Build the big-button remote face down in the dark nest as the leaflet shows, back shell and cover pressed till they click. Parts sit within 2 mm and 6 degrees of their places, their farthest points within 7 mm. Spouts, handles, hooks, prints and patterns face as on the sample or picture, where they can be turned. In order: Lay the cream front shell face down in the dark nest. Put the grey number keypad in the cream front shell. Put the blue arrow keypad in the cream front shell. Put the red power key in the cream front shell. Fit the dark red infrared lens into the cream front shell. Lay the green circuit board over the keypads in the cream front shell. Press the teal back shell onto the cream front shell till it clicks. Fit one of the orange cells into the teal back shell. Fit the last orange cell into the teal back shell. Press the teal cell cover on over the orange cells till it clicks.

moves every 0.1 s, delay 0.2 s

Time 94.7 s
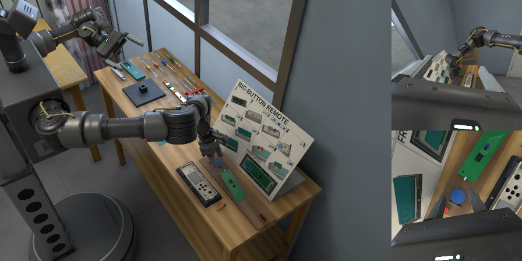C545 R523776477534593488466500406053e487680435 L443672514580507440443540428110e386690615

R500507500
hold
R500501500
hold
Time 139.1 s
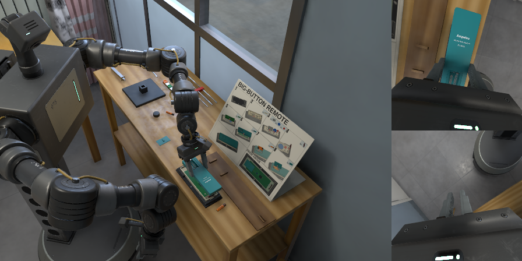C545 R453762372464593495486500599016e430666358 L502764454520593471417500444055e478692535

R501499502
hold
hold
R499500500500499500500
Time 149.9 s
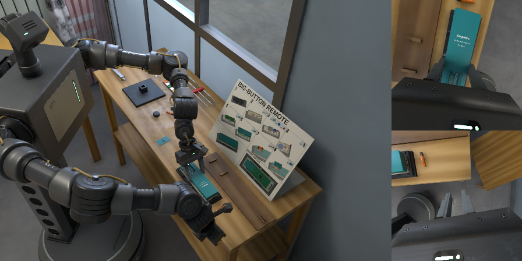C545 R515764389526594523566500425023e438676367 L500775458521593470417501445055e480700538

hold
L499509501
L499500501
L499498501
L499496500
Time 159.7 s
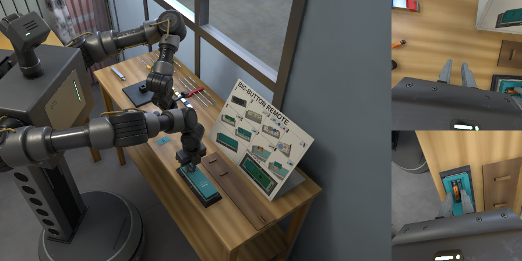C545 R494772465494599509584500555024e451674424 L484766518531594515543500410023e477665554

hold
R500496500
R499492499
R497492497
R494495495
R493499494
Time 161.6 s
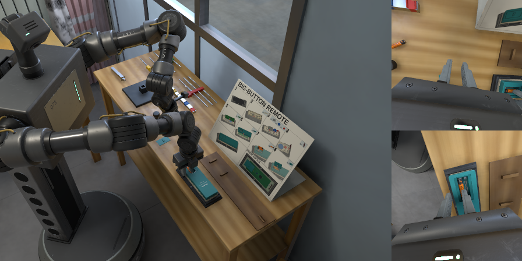C545 R491773462495599509584500555024e451673420 L484766518531594515543500410023e477665554

R513484461503514502500 L488500528500518501500e491502544
R516493452504517502500 L487500528500519501500e487502546
R517500447505519502500 L488500527500518500500
R518500445505520502500 L488501528500518500500
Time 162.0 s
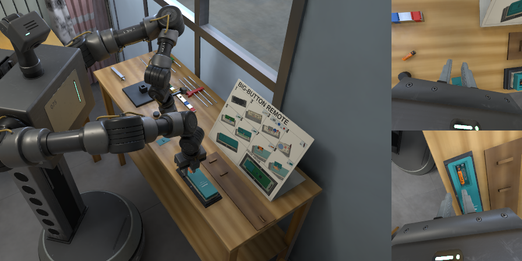C545 R494766454494599512589500545024e451669413 L481766527533594508524500403023e475666567

R518498447505520501500 L489500528500518500500
R517500447505520501500 L488500529500519500500
R517500447505519500500 L488500529500519500500
R518500446505520500500 L488500528500519501500
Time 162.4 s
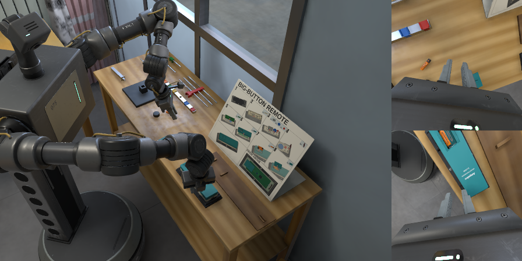C545 R501766433496598520598500520024e449672396 L476766538533594500498500400023e468668588

R518499447505519500500 L488500527500518501500
R517500447505519499500 L488501527500518500500e450523551
R518499447504519499500 L488507529500518500500e447528547
R516500450504519499500 L489514527500517500500e451526538
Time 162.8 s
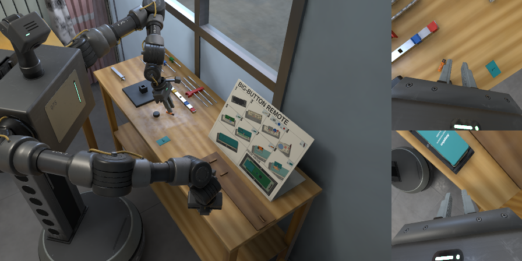C545 R508766412502596527600500493024e446676384 L471766549532594491473500404023e452675611

R514500460503515499500 L493519518500512500500
R509501472502510499500 L497520509501506500500
R505500486501505499500 L500512502501502500500
L500505500
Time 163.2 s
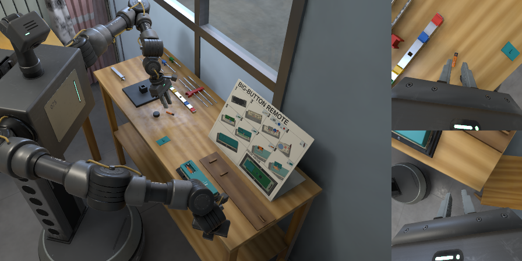C545 R514766392510594531595500468024e444681378 L467771559529594484453500412023e433685626

hold
hold
hold
L500500500
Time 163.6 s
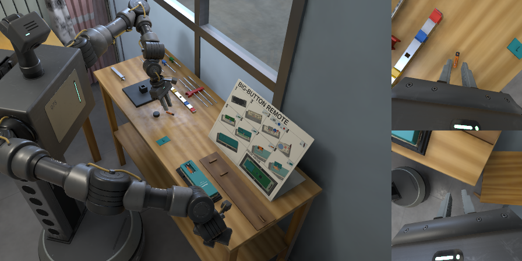C545 R515766388512594532593500464024e443682377 L467774560529595485451501413023e433686626

hold
L500503500
L499508501
L499514501
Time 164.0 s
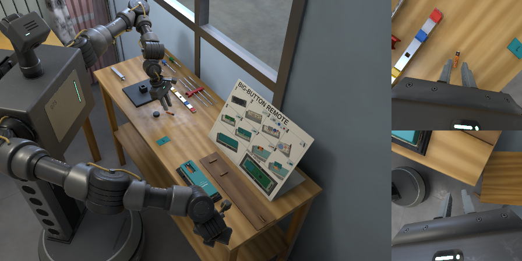C545 R515766389512594532593500464024e443682377 L467774560529595485451501413023e433686626

L500517500
L500514500
L500510500499501500500
L500505500
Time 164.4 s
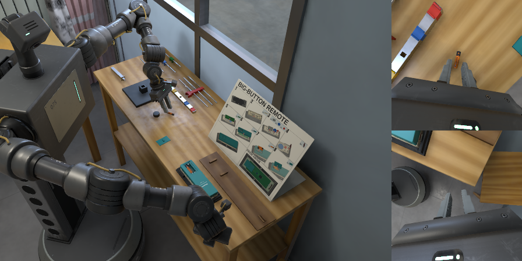C545 R515766389512594532593500464024e443682377 L467779560529595485451501413023e434688626

hold
hold
L499500500500500500485
hold
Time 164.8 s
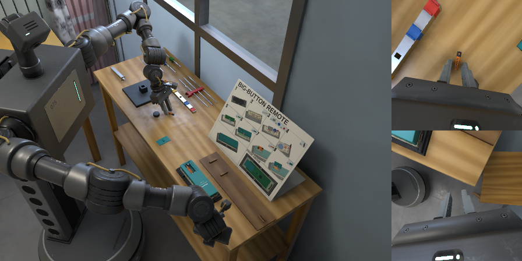C545 R515766389512594532593500464024e443682377 L467782560528595484451500413023e433689626

hold
hold
hold
hold
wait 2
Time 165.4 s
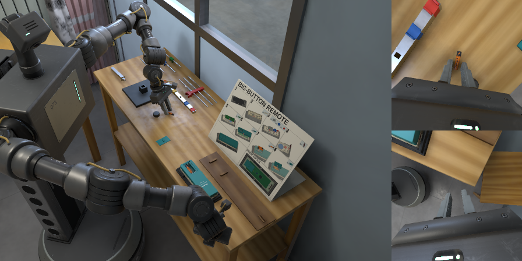C545 R515766389512594532593500464024e443682377 L467782560528595484451500413014e433689626

hold
L500500500500500500497
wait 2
R500500500500503500500 L500495500
R500500500500506500500 L500489500
R500500500500511500500 L500481499
R500500499500516500500 L500475498
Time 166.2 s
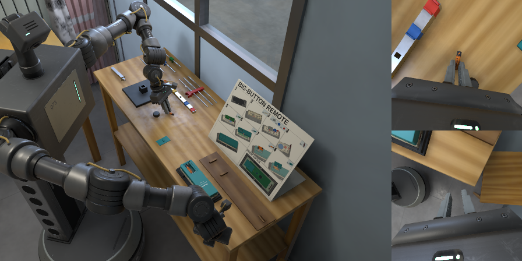C545 R515766389513594531593500463024e443682377 L467781560528595484451500413009e433689626

R499500499500518500500 L502471493501501500500
R500499500501518500500 L505471485501502501500
R500500500501518500500 L509481470502504503500
R500501499500518500500 L514492457502506504500
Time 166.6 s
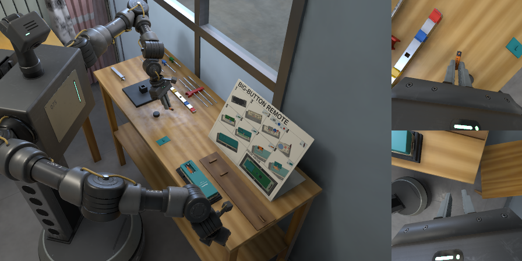C545 R515766389519594528584500446024e441682372 L467772559529594484450500413009e432686627

R500501500500514500500 L516499448503508505500
R501500500500509500500 L516500446503508504500e556484442
R500500500500505500500 L515500447503508504500
L515500448503508504500
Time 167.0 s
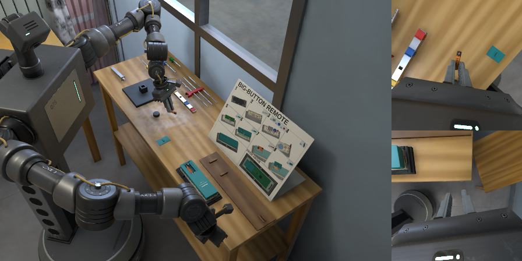C545 R515766389524594524570500429024e438682367 L471767547524596484445500416009e451680612

L515500448503508504500
L516501447503508503500
L516501448503508503500e524494442
L516500448503508503500
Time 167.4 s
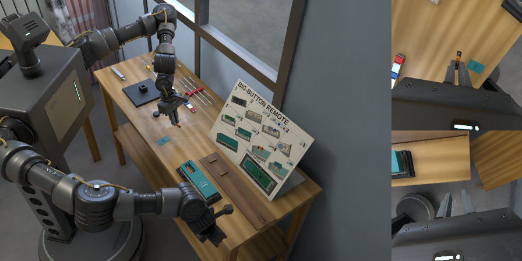C545 R516766389526594522566500425024e438683366 L478767523516598487435500424009e469675588

L516499448503508503500
L515500447503508503500
L515500448503508503500
L515500448503508503500
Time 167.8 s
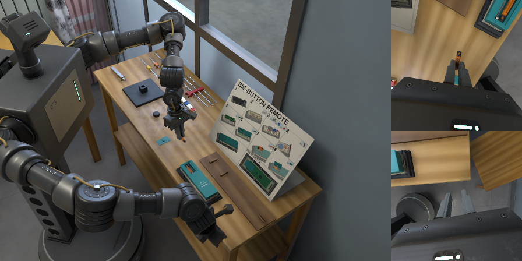C545 R516766389526594522566500425024e438683366 L484767502510599490427500432009e477674564

L516500449504508503500
L515500452504507502500
L512500461503506501500
L508500473502504501500
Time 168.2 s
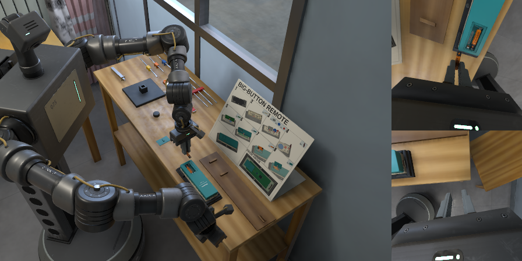C545 R516766389526594522566500425024e438683366 L491768481504600494420500440009e480674541

L504500487
hold
hold
hold
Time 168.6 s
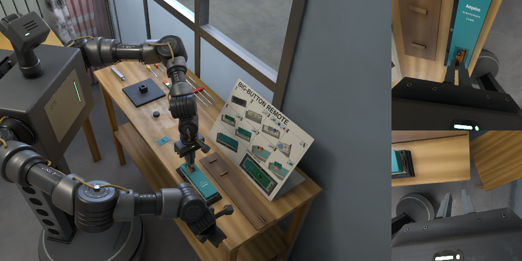C545 R516766388526594523566500425024e438683366 L494768469502600498416500445009e478675525

hold
L500502500
L500505501
L500509501
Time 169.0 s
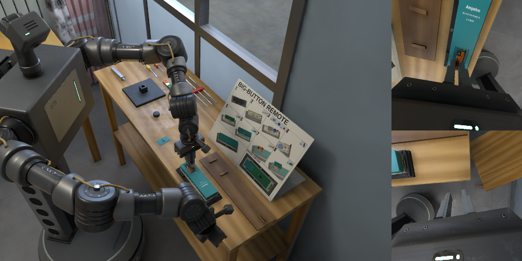C545 R516766389526594523566500425024e438683366 L494768469502600498416500445009e478675525

L500510501
L500508500
L500505500
hold
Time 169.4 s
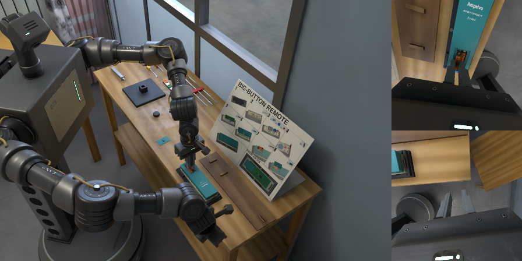C545 R516766389526594523566500425024e438683366 L494771470502600498416500445009e478677525

hold
hold
L500500500500500500515
hold
hold
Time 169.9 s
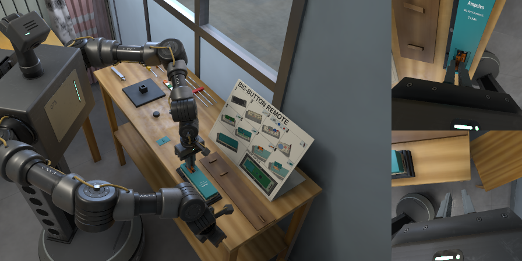C545 R516766389526594523566500425024e438683366 L494772469502600498416500445009e478678525

hold
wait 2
L500496500
L500492501
L503492503
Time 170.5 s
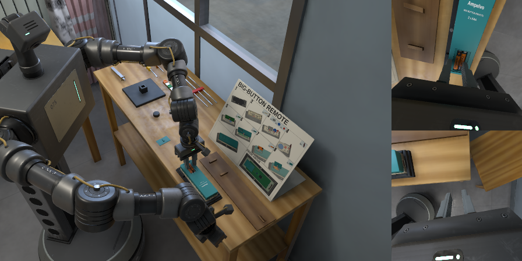C545 R516766389526594523566500425024e438683366 L494772469502600498416500445024e478678525

L505496505
L507500506e500496504
L506502506
L503505503
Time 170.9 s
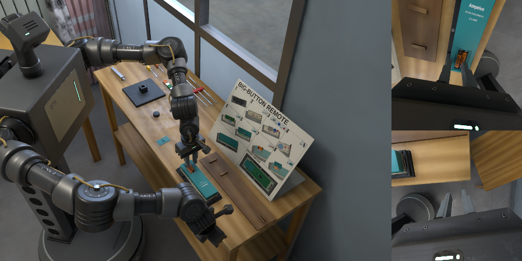C545 R515766389526594523566500425024e438683366 L495770470502600498416500445024e478677526

L501508501
L500509500
L500508500
hold
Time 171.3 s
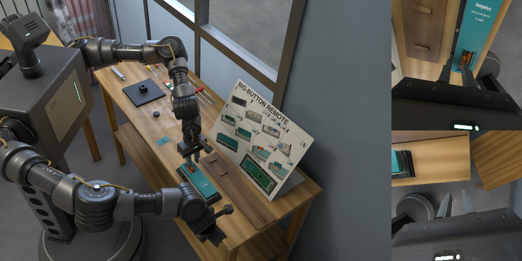C545 R516766389526594523566500425024e438683366 L497772472502600498416500445024e478677527

L500503500
hold
hold
L500496500
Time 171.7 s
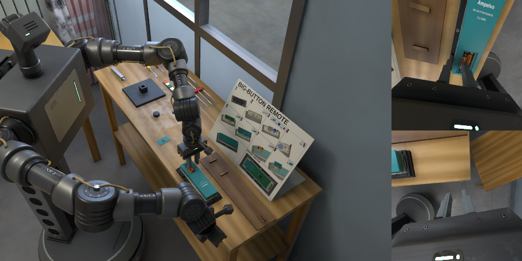C545 R515766389526594523566500425024e438683366 L497773472502600498416500445024e478678526

L498490502
L492482510498500499500
L483479521496499498495
L474485533495498496500
L467494541494498496500
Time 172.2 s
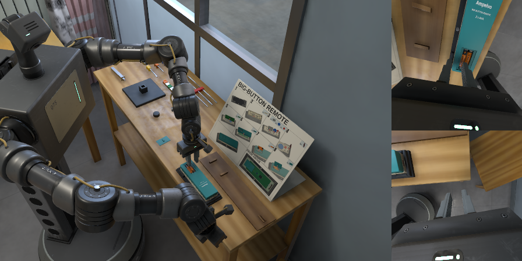C545 R516766388526594523566500425024e438683366 L496770473502600497416500445024e479676529

L464499545493499496500
L464500545493499496500
L463500545493498496500e491500555
L463502545493498496500e488503553
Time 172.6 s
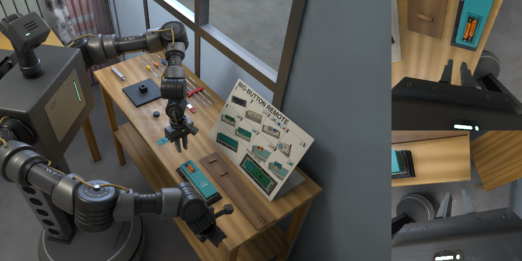C545 R516766389526594523566500425024e438683366 L484766488508599489418500443019e479673552

L464506543494498496500
L468512539494499496500
L479518526
L490521513
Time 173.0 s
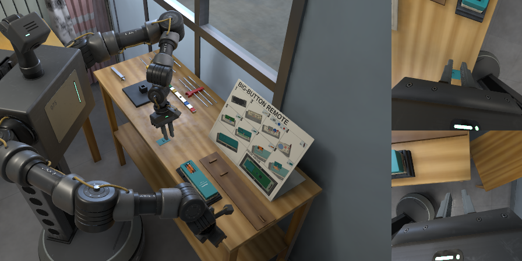C545 R515766389526594523566500425024e438683366 L469767506515597480419500441019e475675573

L497515503500500500500
hold
hold
hold
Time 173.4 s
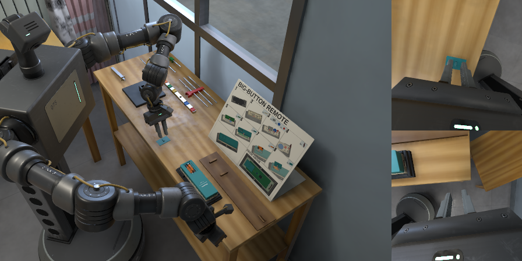C545 R516766389526594522566500425024e438683366 L464774513517596476419500441019e473683582

hold
L501504500
L501508499
L500513500
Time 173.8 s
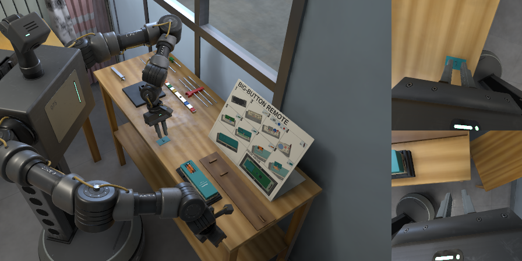C545 R515766389526594523566500425024e438683366 L464774513518596476420500441019e473683582

L499515500
L499514500
L500510500
L500505500
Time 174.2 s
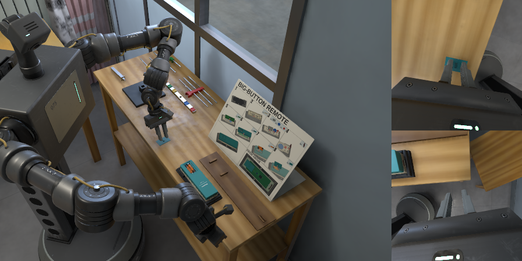C545 R516766389526594523566500425024e438683366 L464779513517596477419500441019e473688582

hold
hold
L500500500500500500481
hold
hold
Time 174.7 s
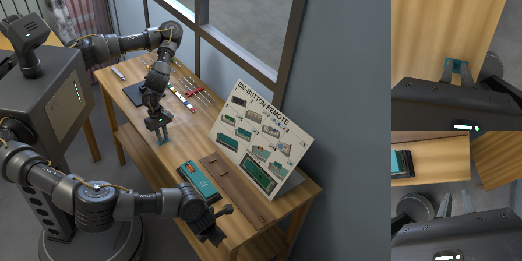C545 R516766389526594523566500425024e438683366 L464781513517596476419500441019e473690582

hold
hold
hold
L500495500
L500489500
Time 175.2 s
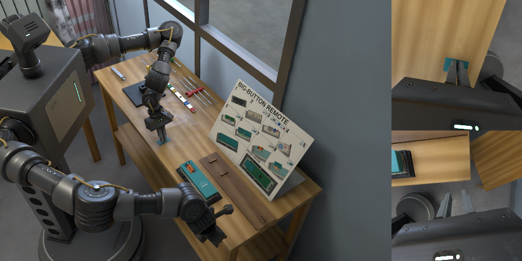C545 R516766389526594523566500425024e438683366 L464781513517596476420500441005e473690582

L500480500
L500474499500499500500
L503471495500495500500e503468488
L506472490500491500500e505467480
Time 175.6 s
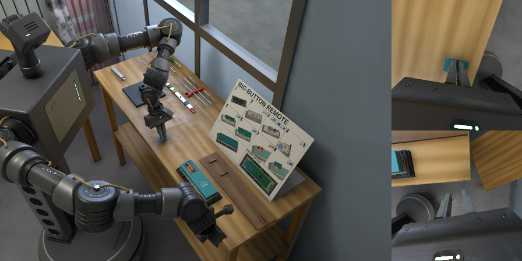C545 R516766389526594523566500425024e438683366 L464776513518596476420500441005e473687582

L510481485501486500500
L513491481500482500500
L514498479500480500500
L515499480500480500500
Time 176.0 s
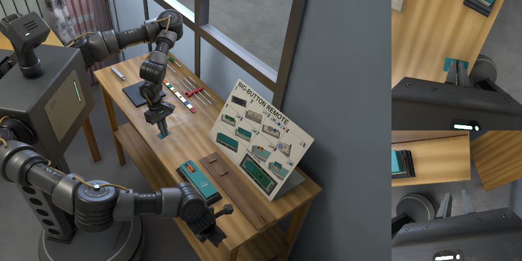C545 R515766389526594523566500425024e438683366 L467767508521596479429500430005e474675575

L514499480500480500500
L514500480500480500500
L513500479500480500500
L514500480500480500500
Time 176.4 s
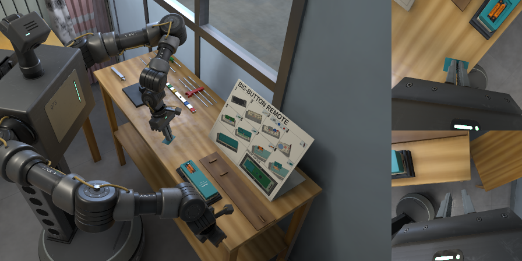C545 R516766389526594522566500425024e438683366 L473766500525596486451500413005e478672561

L514500480500481500500
L514500480500481499500
L514500480500480499500e499496466
L514499480500480500500e498496468
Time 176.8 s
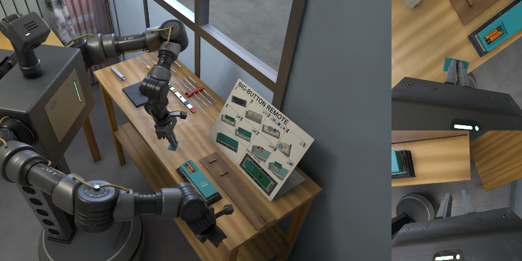C545 R516766389526594523566500425024e438683366 L478766492528596493477500403005e479671547

L514499480500480500500e496493468
L514500480500480500500e494491466
L514500480500480500500e494494468
L514499479500481500500e495500471
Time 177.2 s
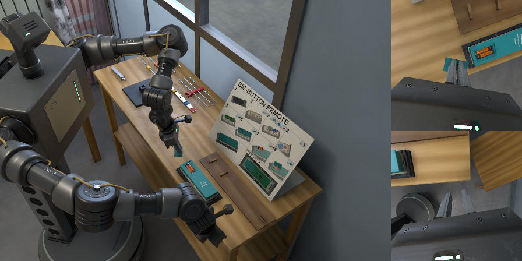C545 R516766389526594522566500425024e438683366 L484766484529596501504500400005e478669534

L514500480500481500500e495504472
L514500480500480499500e492500469
L514501480500480499500e490498468
L513501480500482499500e491503471
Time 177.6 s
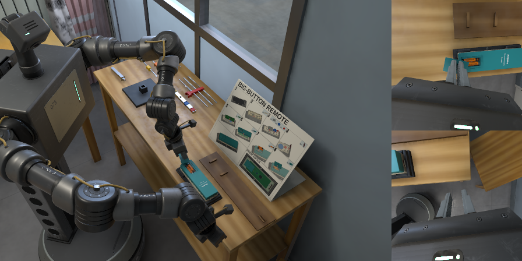C545 R516766389526594523566500425024e438683366 L490766476527596509531500405005e476669522

L511503485500486500500e494508478
L507506491500490500500e496508485
L504505496
hold
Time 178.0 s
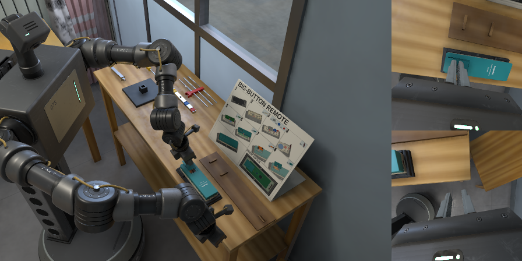C545 R515766388526594523566500425024e438683366 L495767469525596516552500415005e473670511

hold
hold
L499502500
L500504500
L500505500
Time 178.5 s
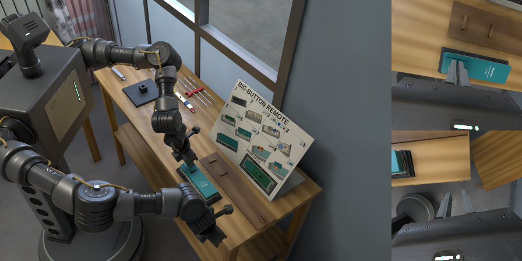C545 R516766389526594523566500425024e438683366 L495768468525595516554500416005e472671508

L500505500
L500504500
L500503500
hold
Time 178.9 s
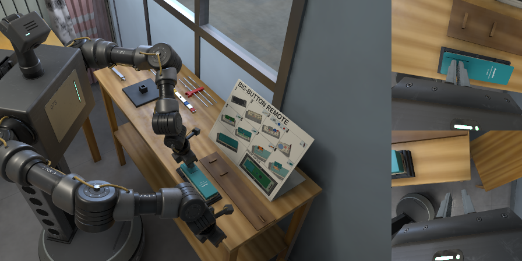C545 R516766389526594523566500425024e438683366 L495770468525596516554500416005e472672508

hold
hold
L500504500
L500507500
L500511500
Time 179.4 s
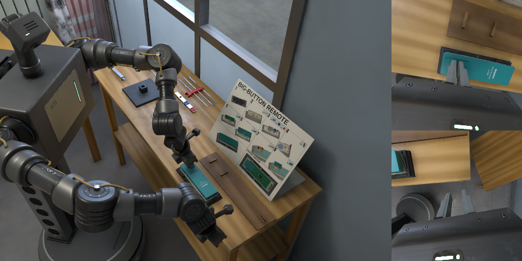C545 R516766389526594523566500425024e438683366 L495771468525595516554500416005e472673508

L499515500
L499517500
L499518500
L499518500
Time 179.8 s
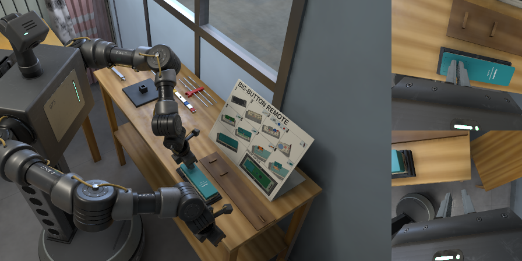C545 R515765389526594522566500425024e438683366 L495772468526595516554499416005e472674508

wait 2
L499508500
L499500500
L499497500
L499496500
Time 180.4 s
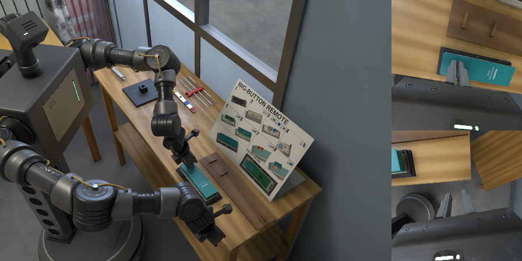C545 R515765389526594522566500425024e438683366 L495772468527595517554499416005e472674507

hold
hold
hold
L500500500
